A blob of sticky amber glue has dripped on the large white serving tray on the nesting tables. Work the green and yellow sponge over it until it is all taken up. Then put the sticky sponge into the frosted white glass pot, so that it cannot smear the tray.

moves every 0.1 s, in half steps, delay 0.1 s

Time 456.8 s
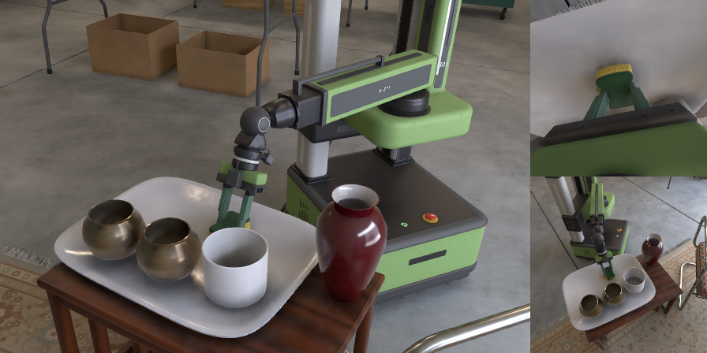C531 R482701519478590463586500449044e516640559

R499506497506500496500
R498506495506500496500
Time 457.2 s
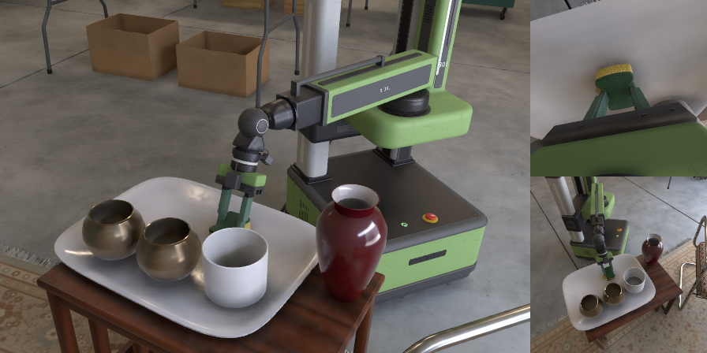C531 R482701518480592466586500449044e515640557

R497504492
R505502509
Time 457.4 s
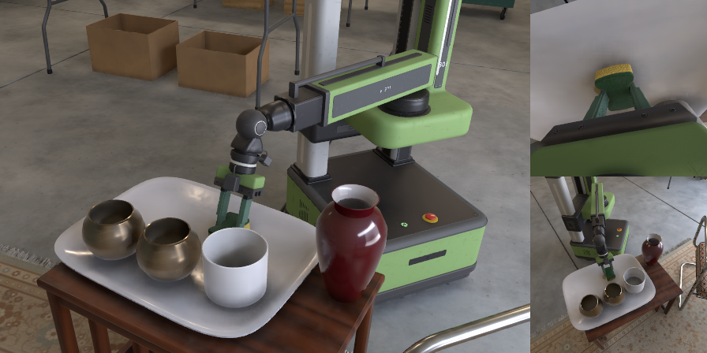C531 R482702517480593468586500449044e514640555

R509500524500500500500
R512502529
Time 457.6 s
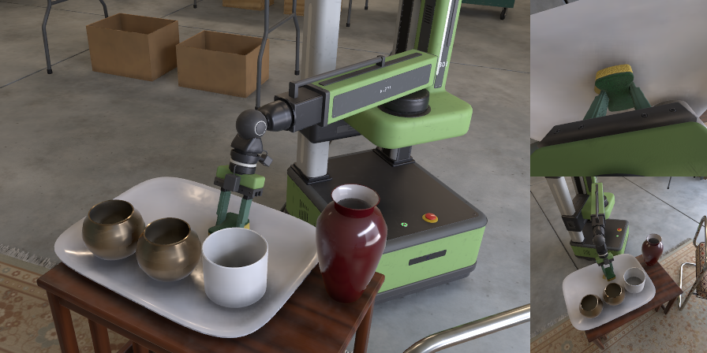C531 R482702518480592467586500449044e514640555

R506502516
R500500500500500500500
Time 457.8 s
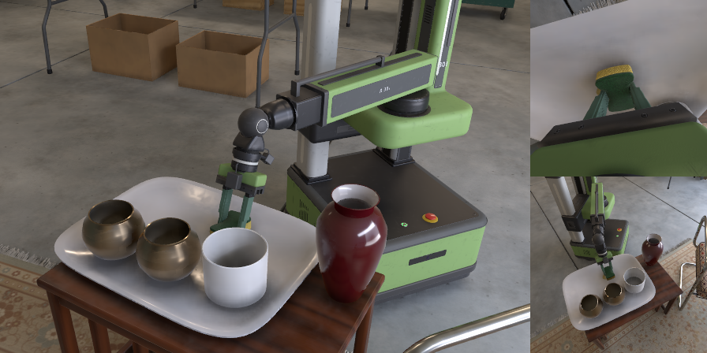C531 R483702520480592467586500449044e515640558

R494492493491500505500
R487480499483500510500
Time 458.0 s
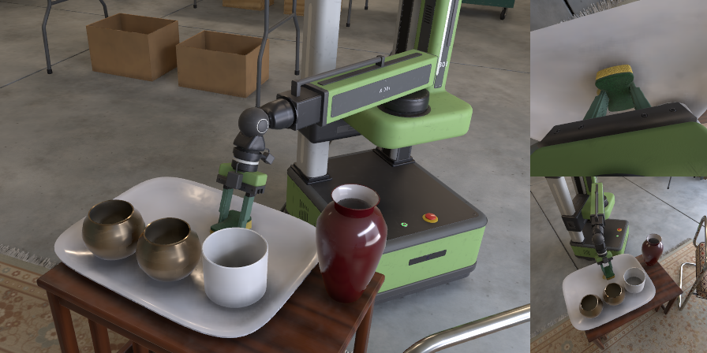C531 R483702520480592467586500449044e516640558

R469476511479500513500
R451478523483500510500
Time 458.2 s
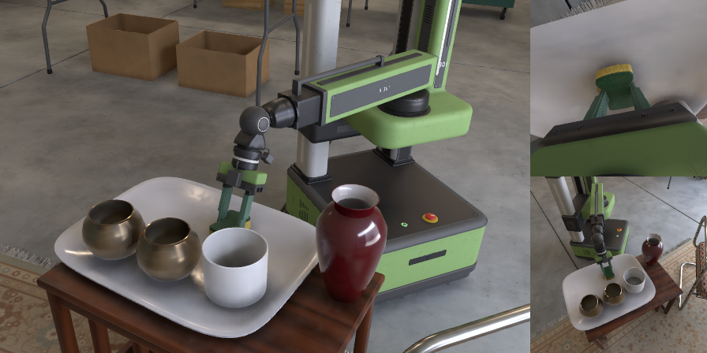C531 R482700520477590462586500449044e516640560

R448492525494500504500
R456506522505500498500
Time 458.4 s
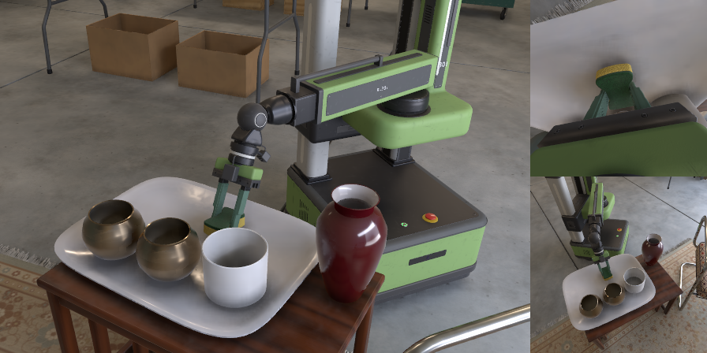C531 R478699522475587458586500449044e515640564

R473512512509500495500
R487510505509500495500
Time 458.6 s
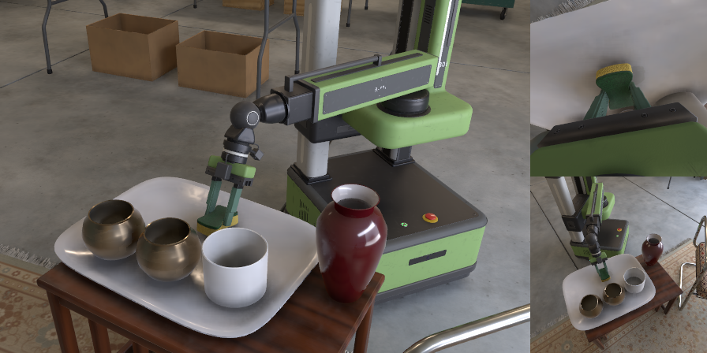C531 R474699524476588459586500449044e511640566

R497506501
R500506500505500498500
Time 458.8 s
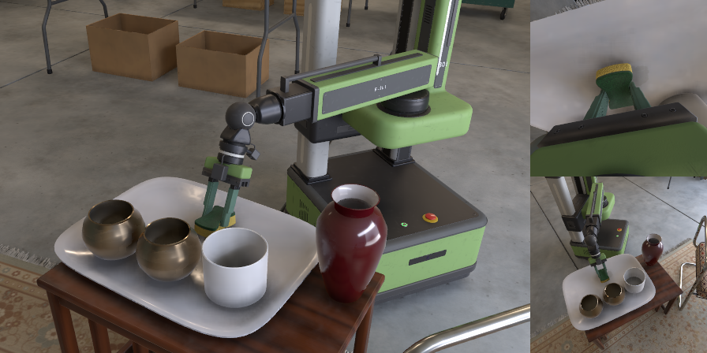C531 R473700524477589461586500449044e509640565

R502504501505500498500
R500506500505500498500
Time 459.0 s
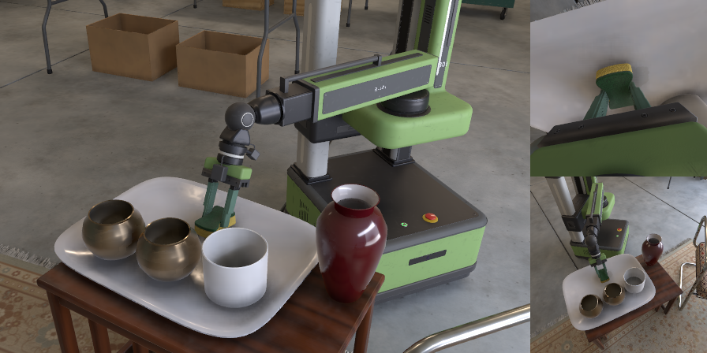C531 R473700524478590463586500449044e508640564

R499506497506500496500
R496508494507500494500
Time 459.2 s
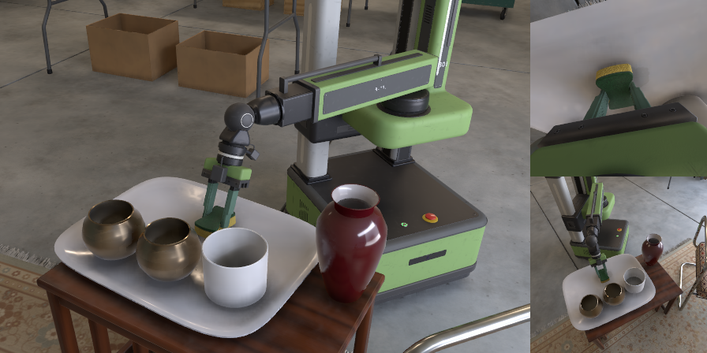C531 R473701524478591464586500449044e508640563

R495508487506500496500
R493506482506500496500
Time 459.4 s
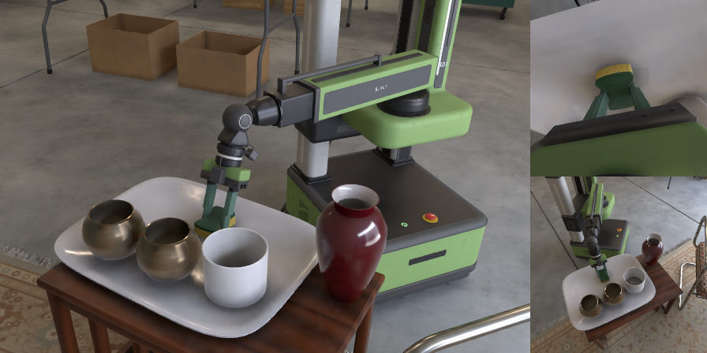C531 R473701524480592466586500449044e507640562

R497504492
R504502511
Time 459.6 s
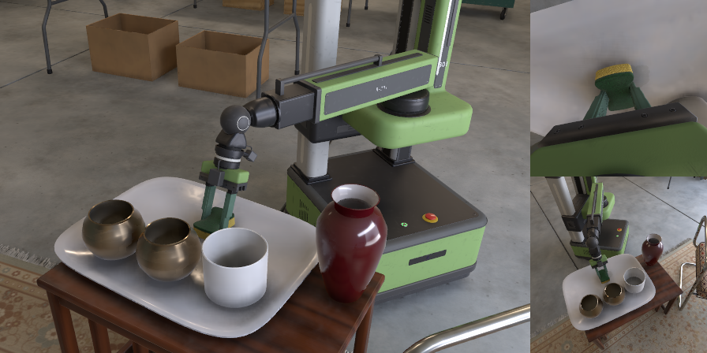C531 R472702523481593467586500449044e506640560

R511500524
R513500530
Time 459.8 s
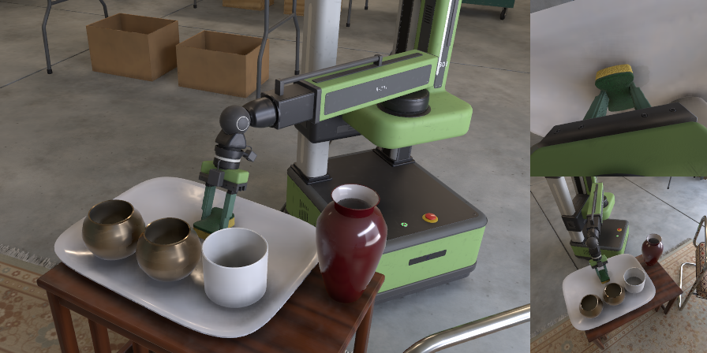C531 R473702523481593467586500449044e505640559

R506502516
R501502498
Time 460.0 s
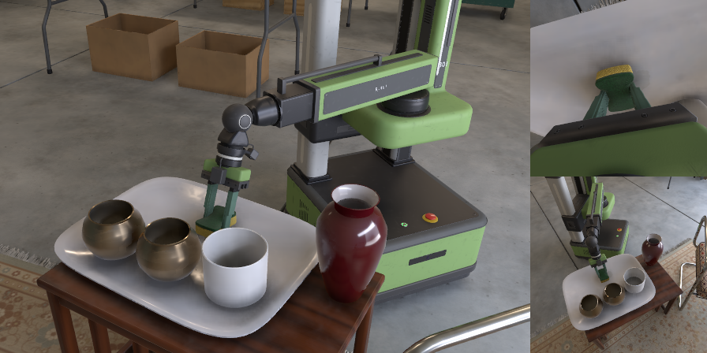C531 R474702526481592467586500449044e507640562

R506502485
R517500481
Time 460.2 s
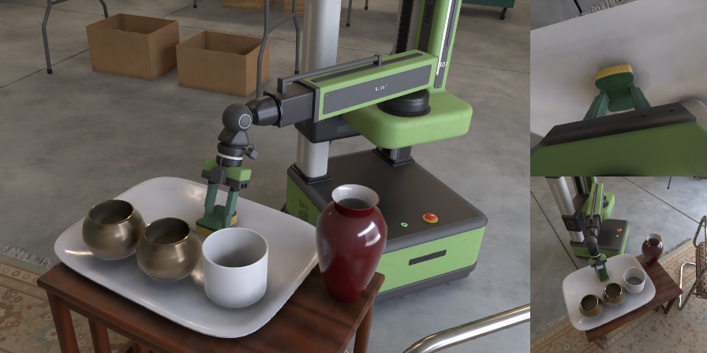C531 R474702526481593468586500449044e507640562

R532500477
R542500472
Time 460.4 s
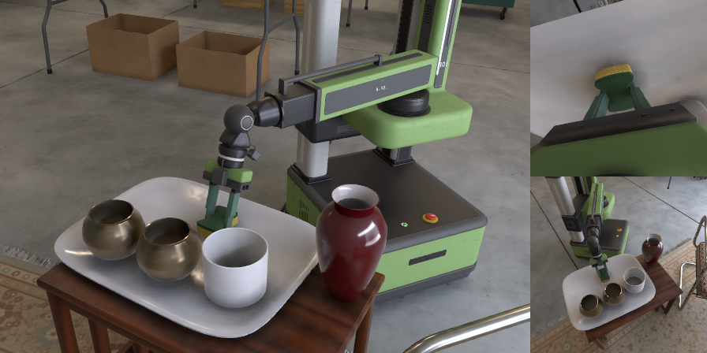C531 R475702524481593468586500449044e508640561

R551500467
R556500465
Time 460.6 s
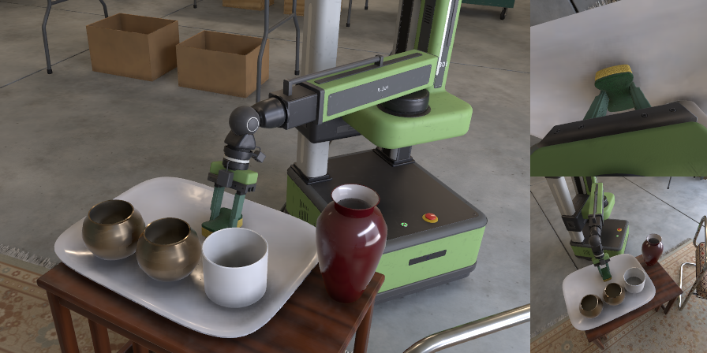C531 R479702522480593468586500449044e511640559

R563500460
R572500455
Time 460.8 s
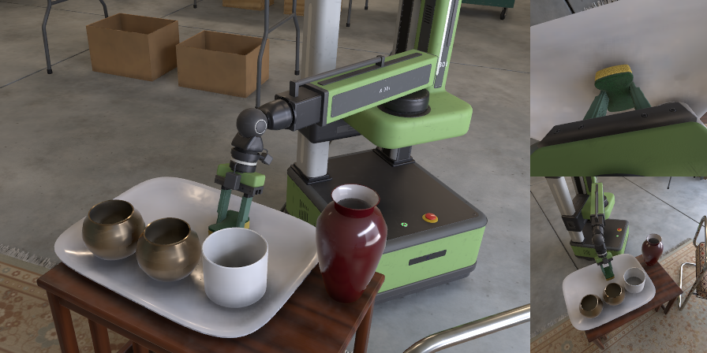C531 R483702519480593468586500449044e514640557

R580500450
R586500446
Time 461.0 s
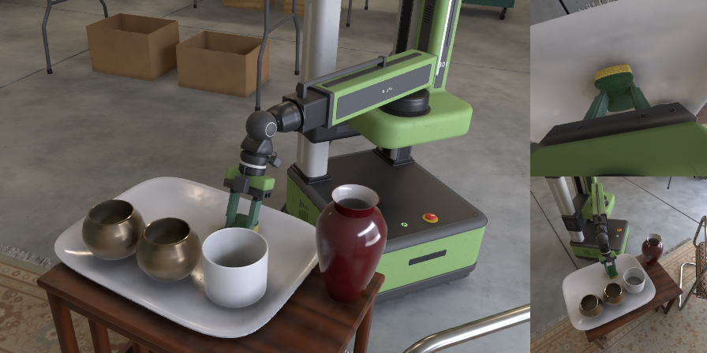C531 R489702515480593468586500449044e519640554

R586500446
R583500449
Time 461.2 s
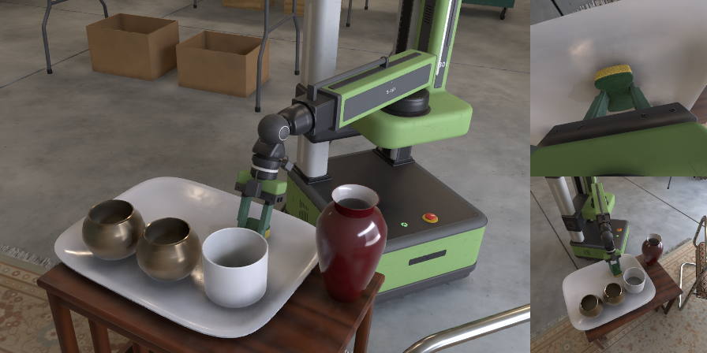C531 R496702511480593468586501449044e525640551

R568500457
R554500466
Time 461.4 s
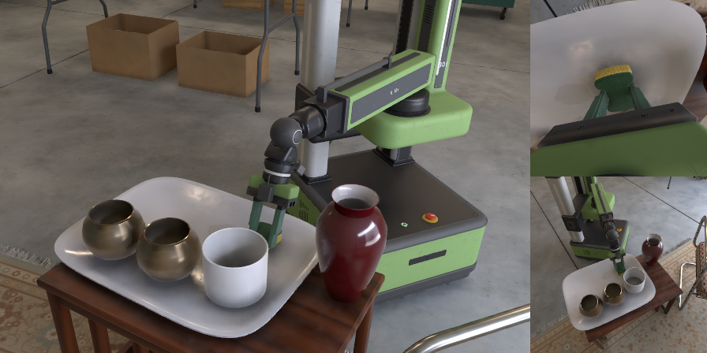C531 R503702506480593468586501449044e531640548

R533500479
hold
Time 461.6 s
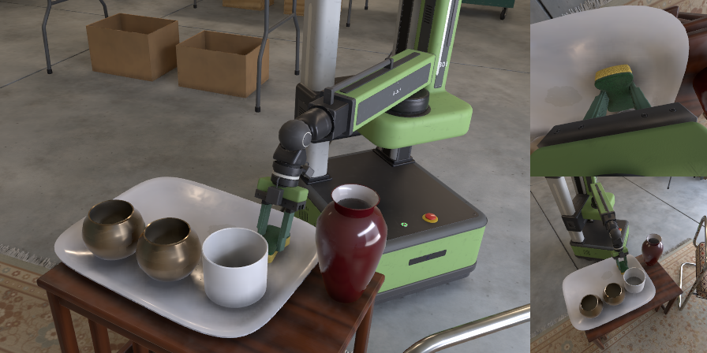C531 R507702504480593468586500449044e536640545

hold
hold
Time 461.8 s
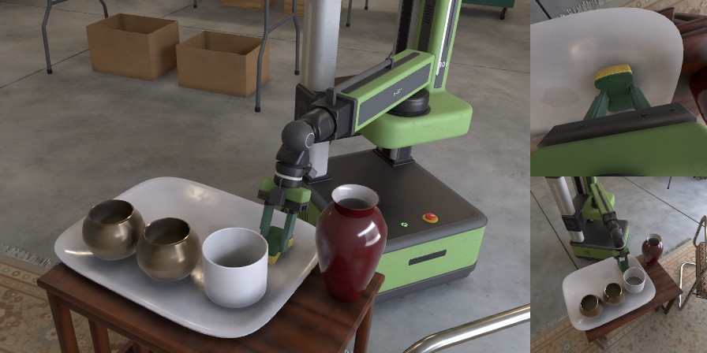C531 R508702503481593468586500449044e537640544

hold
R503498499
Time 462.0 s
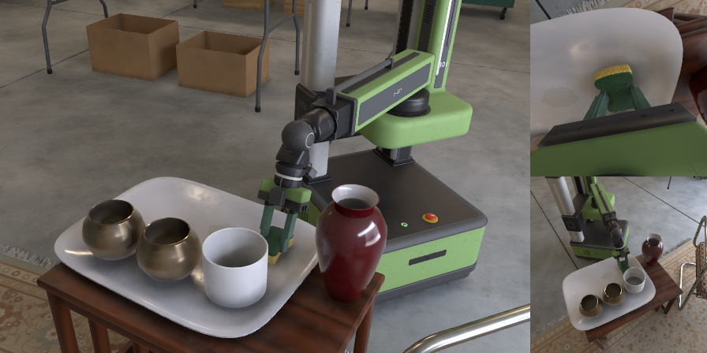C531 R508702503481593468586500449044e537640545

R503488499e501488498
R503476499e501474498
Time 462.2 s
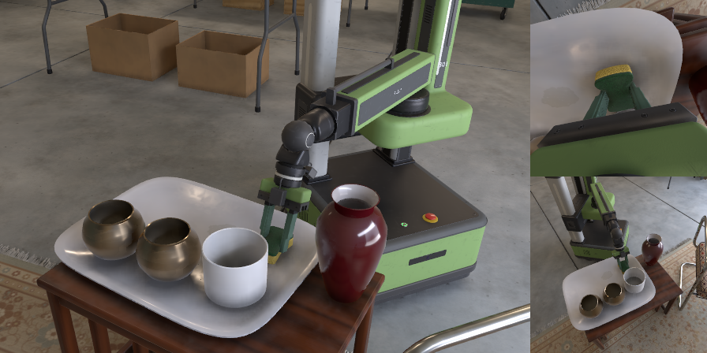C531 R509702503481593468586500449044e537640545

R501460498500500500500e501460498
R501444498e503452503
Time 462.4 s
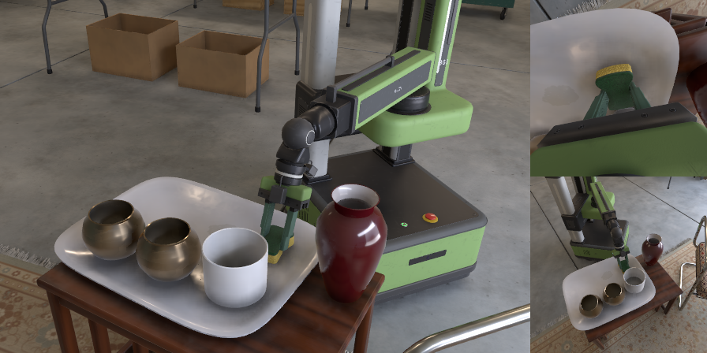C531 R509700503481593468586500449044e537638544

R500432500e506446507
R500430500e506444507
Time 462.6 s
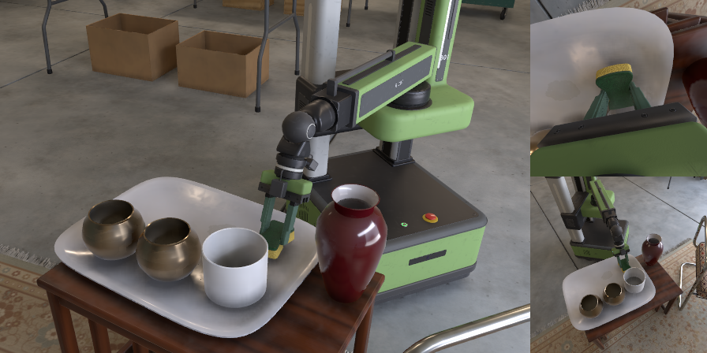C531 R509695503481593467586500449044e537634544

R500432500e504444506
R498434499e500444500
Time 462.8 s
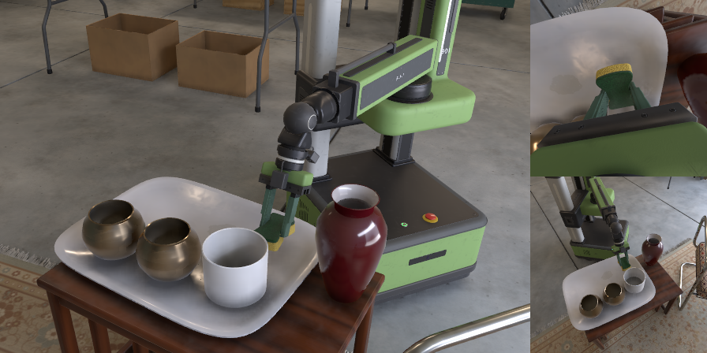C531 R509690503480592466586500449044e538629545

R500434500e502444501
R500432500e501444503
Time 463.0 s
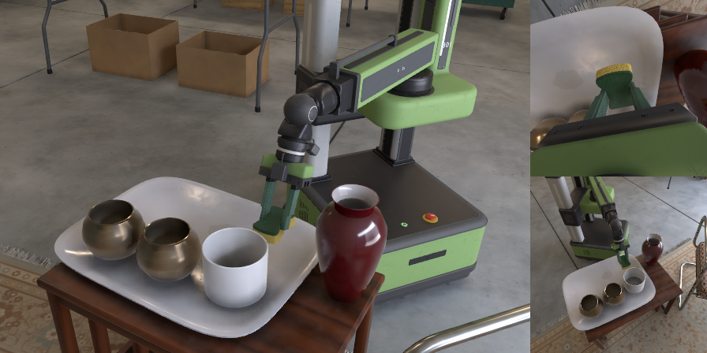C531 R509685503480592466586500449044e538624545

R500434500e502444501
R500436500e500444500
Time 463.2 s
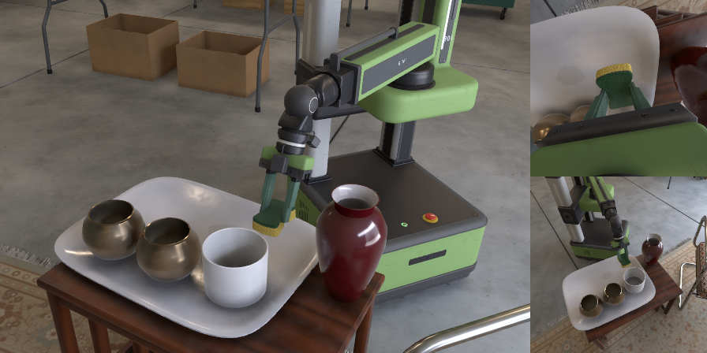C531 R509680503480592466586500449044e538619545

R500434500e500444500
R500434500e502444501
